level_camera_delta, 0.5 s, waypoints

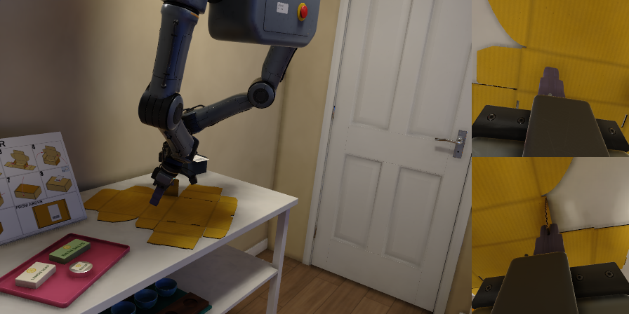R -205 549 1571, 0 100 0, 13 0 99, 2. L -232 563 1391, -37 93 5, 13 0 99, 0. Base. Camera 610, 2 26 96, 100 -9 0

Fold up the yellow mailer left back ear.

R524501512500518500498 L473499488495519488501 B500500500
